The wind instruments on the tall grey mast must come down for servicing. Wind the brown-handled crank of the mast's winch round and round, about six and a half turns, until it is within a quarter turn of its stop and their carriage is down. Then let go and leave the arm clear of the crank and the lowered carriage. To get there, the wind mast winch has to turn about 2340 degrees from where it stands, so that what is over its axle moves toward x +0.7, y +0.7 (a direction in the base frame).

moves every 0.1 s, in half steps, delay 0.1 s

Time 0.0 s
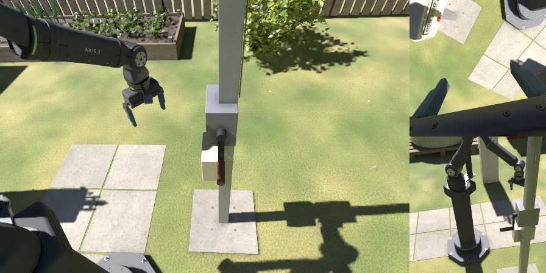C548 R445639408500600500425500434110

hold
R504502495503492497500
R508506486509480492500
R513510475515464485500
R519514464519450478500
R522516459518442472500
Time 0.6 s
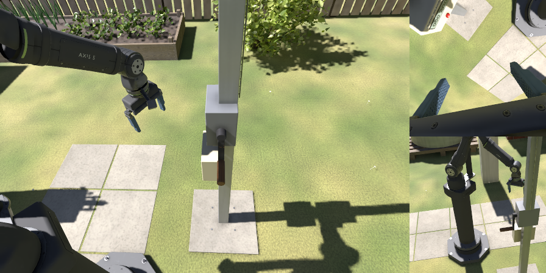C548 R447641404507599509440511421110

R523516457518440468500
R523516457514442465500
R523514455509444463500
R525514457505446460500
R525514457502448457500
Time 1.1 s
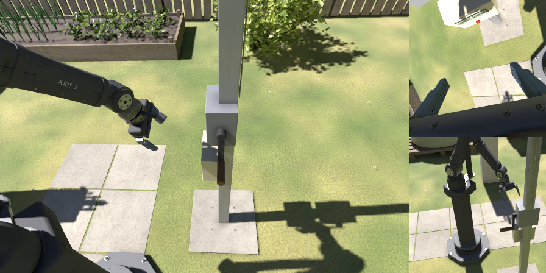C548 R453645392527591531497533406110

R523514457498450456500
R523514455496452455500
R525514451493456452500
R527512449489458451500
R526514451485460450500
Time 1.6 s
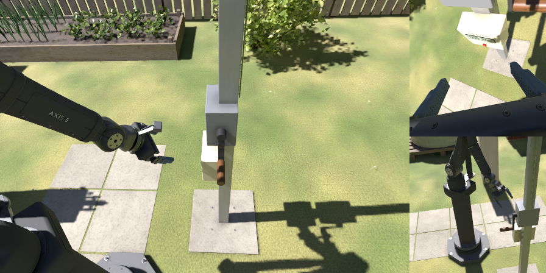C548 R459649381544578545547523415110

R524514453483462449500
R525514451480466446500
R525512451478468446500
R525512451476472447500
R523514450472474446500
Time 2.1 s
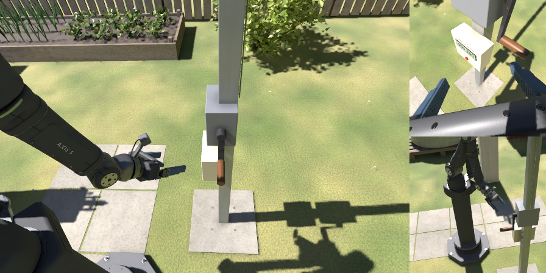C548 R466653366562559552575474439110

R523514450470478446500
R523512450468480445500
R525512449466484444500
R523512450464488446500
R523512450462490445500
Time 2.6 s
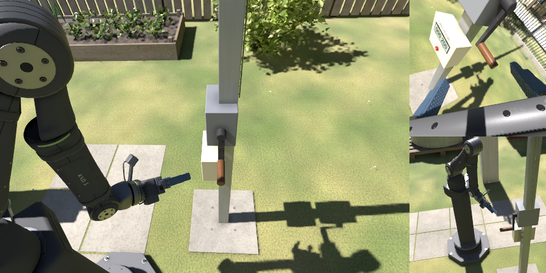C548 R473657353577538551558425469110

R523510448462494443500
R520508454466498451500
R514506465472500461500
R508504479482500474500
hold
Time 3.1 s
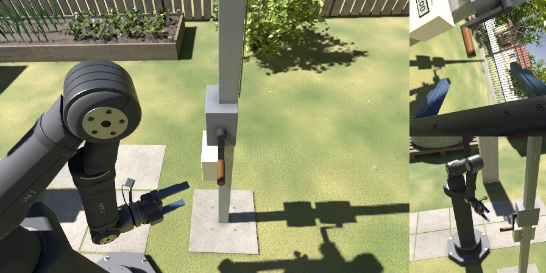C548 R478659341588516546519402498110

hold
R500500500
hold
R520510516
R551524540
R573532556500502500500
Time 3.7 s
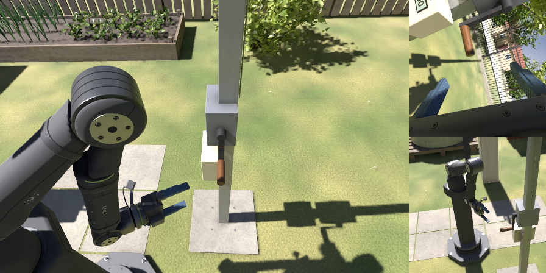C548 R479660342588515546517401499110

R577532558
R577530558
R577526558499500502465
R574520554
R567516550499502502460
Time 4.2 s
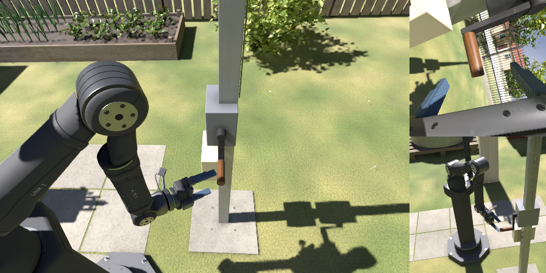C548 R500668358588515545517401499110

R553512540500502500460
R541510531498500499466
R524506517
R509500507
R502500501
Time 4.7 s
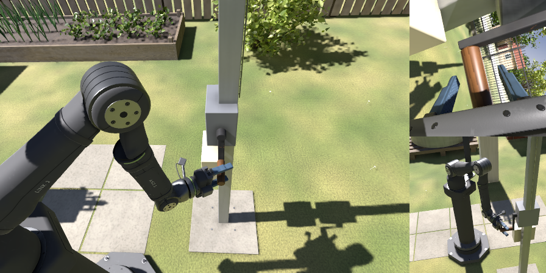C548 R513671368588515544517401499070

R501500498500500500460
R500500500500500500460
R500500500500500500460
hold
R498502499
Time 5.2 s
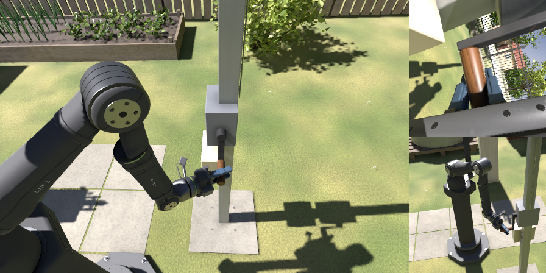C548 R514671368588515544517401499027

R481500501
R453498503
R421486506
R398474508
R391456508
R398442508
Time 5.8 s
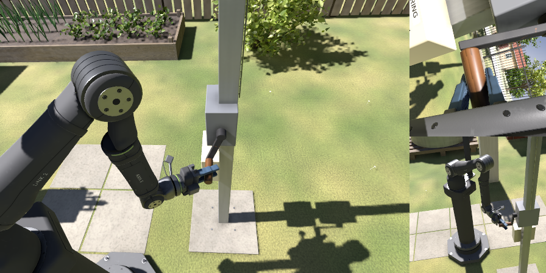C548 R500668369589515544517402499027

R407426506
R419416506500498500500
R434404504
R451394503
R477388502
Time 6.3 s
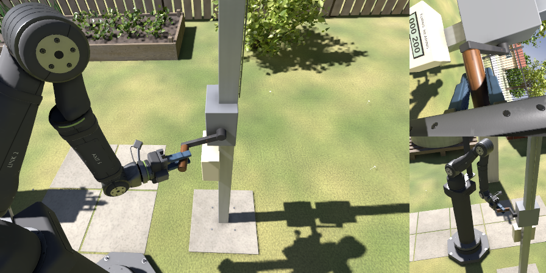C548 R479647370589516544518402499028

R500384500
R528386498
R555396497
R578408495
R595424494
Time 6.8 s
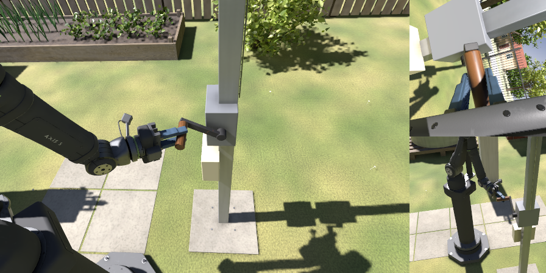C548 R482619370588517544520402499028

R608446494
R612466493
R619486491
R621504491
R615526491
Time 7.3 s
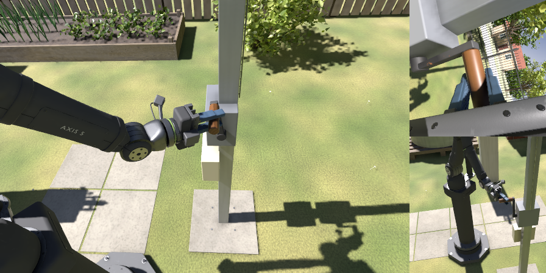C548 R509605368588515545518402499027

R611542490
R602560492
R591574493
R579590494
R564600495
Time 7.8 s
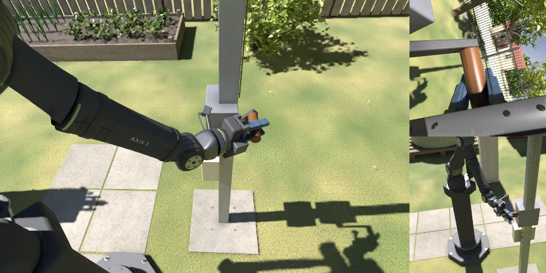C548 R538616366588516545518402499028

R547606497
R530614498
R506618500
R485616500
R460608503
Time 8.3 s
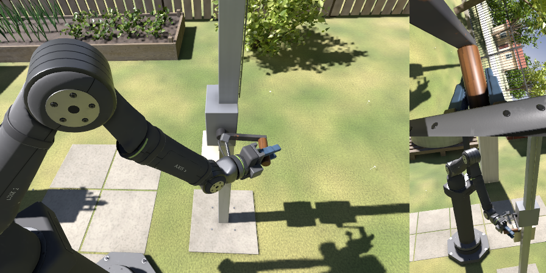C548 R548645366588516544518402499028

R438598505
R419580506
R402566507
R391544508
R385526509
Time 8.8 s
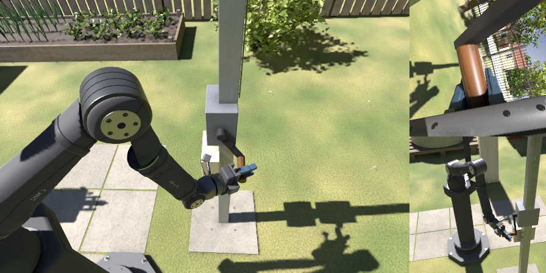C548 R531668367588516544518402499028

R381506509
R379492509
R385476509
R390464508
R396450508
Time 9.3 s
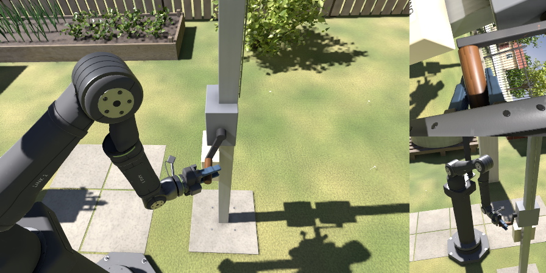C548 R501668368588516544518402499027

R398436508
R411426506
R424412505
R443396502
R466390503
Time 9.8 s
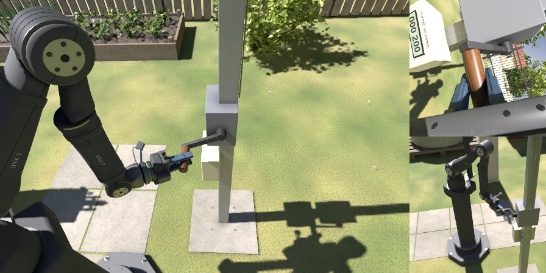C548 R482652370588516544518402499028

R492386500
R517386499
R524414496
R515456498
hold
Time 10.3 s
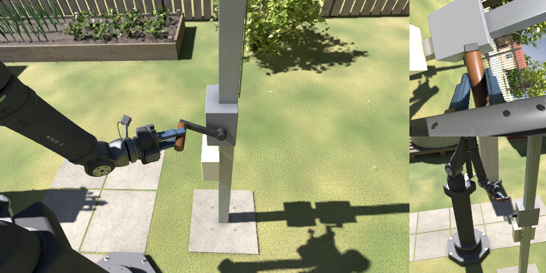C548 R479623370588516544519402499027

R502492499
R502492499
R524472496
R557440496
R587430494
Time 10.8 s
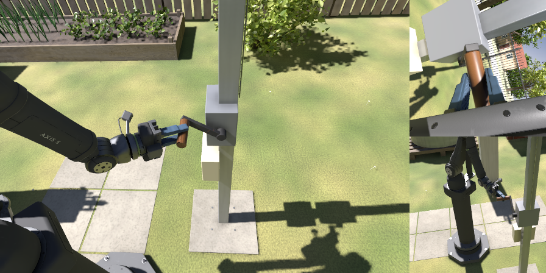C548 R481620370588517545520402499028

R604440492
R613462491
R621478491
R619500491
R615518491
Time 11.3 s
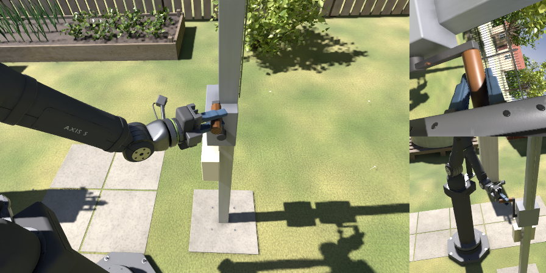C548 R508606368588515545518402499027

R613538491
R607554491
R596570492
R585584493
R566594494
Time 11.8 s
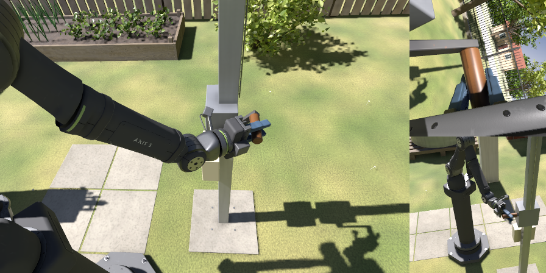C548 R539617366588515545518402499028

R551604496
R532612497
R513616498
R492618500
R470612502
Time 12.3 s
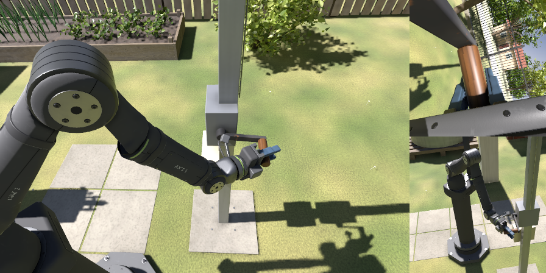C548 R548645366588516544518402499028

R444602505
R424592505
R407570506
R391556508
R387532509
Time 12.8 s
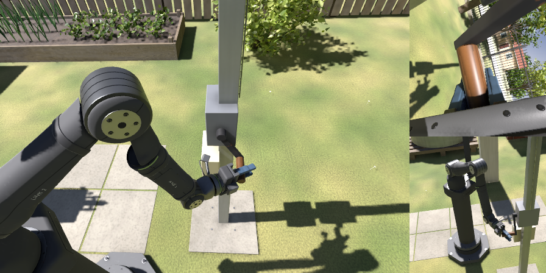C548 R530668367588516544519402499028

R383514508
R385496509
R385482509
R385466509
R391454508
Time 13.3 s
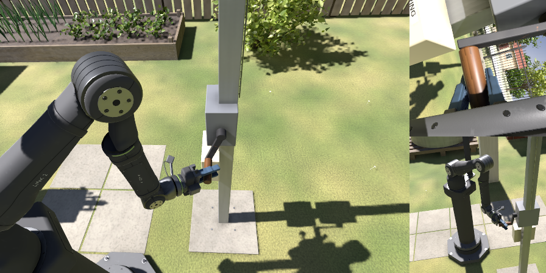C548 R500668369588515544518402499027

R400440507
R407426506
R421414506
R439404503
R458388502
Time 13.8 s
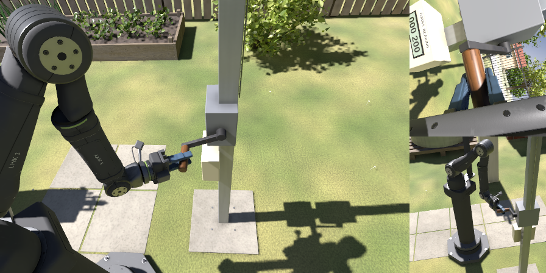C548 R482651370589516544519402499028

R481388501
R508386500
R534388497
R562398495
R583414495
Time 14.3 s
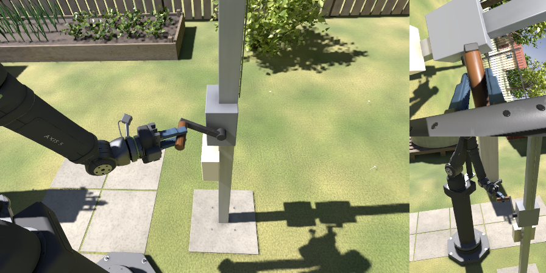C548 R482620370588517544519402499028

R600434493
R610452492
R617472490
R619492491
R617512490
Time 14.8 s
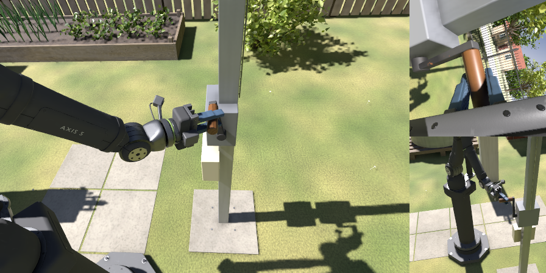C548 R508606368588515545518402499027

R617530490
R609550492
R598564493
R588580492
R573590494
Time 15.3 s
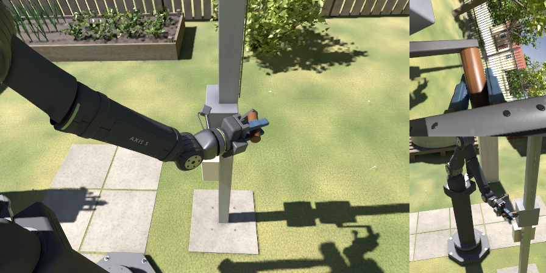C548 R537616366588516545518402499028

R556602495
R540608497
R520614497
R500618500
R477612502
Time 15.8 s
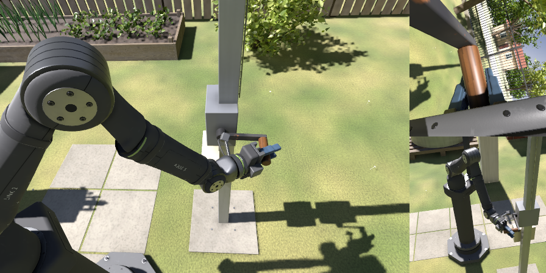C548 R548643366588516544519402499028

R451608503
R430594505
R411578506
R396558508
R388538507
